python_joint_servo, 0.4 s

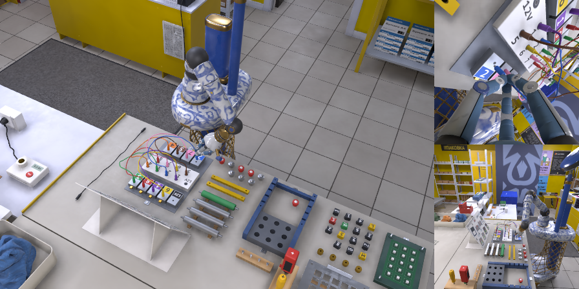R joints -27 41 33 110 -53 73 162, 379 207 936, 22 -57 -79, 27 -75 61, 0, tips 0 -6 148, 6 3 149, -6 4 149. Torso joints 574. Base. Camera 1518 870 2382, -62 -31 -72, -49 87 4
arm.servo_j([-0.472, 0.716, 0.574, 1.924, -0.929, 1.282, 2.828])
arm.gripper.move(0.000)
arm.move_thumb(0.000, -0.006, 0.148)
arm.move_index(0.006, 0.003, 0.149)
arm.move_middle(-0.006, 0.004, 0.149)
torso.move(0.574)
base.move(0.000, 0.000, 0.000)

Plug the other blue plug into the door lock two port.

arm.servo_j([-0.506, 0.741, 0.550, 1.916, -0.954, 1.303, 2.864])
arm.gripper.move(0.012)
arm.move_thumb(0.000, 0.010, 0.140)
arm.move_index(-0.014, -0.008, 0.135)
arm.move_middle(0.014, -0.008, 0.136)
